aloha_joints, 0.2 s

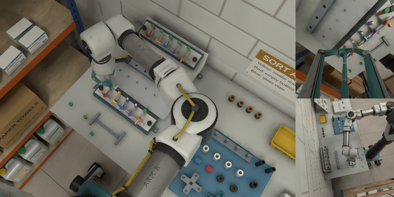R joints 87 9 -98 80 -92 80 62, 486 106 82, 0 0 -100, -99 -16 0, 0, tips 0 -3 198, 3 3 198, -4 2 198. Torso joints 490. Base. Camera 191 -249 1006, 32 20 -92, 54 -84 0
[1.513, 0.164, -1.719, 1.398, -1.604, 1.405, 1.077, 0.00, 0.000, -0.003, 0.198, 0.003, 0.003, 0.198, -0.004, 0.002, 0.198, 0.490, 0.000, 0.000, 0.000]

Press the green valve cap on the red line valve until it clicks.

[1.531, 0.166, -1.709, 1.432, -1.589, 1.425, 1.141, 0.08, 0.000, -0.001, 0.195, -0.004, -0.003, 0.193, 0.003, -0.002, 0.193, 0.490, 0.000, 0.000, 0.000]
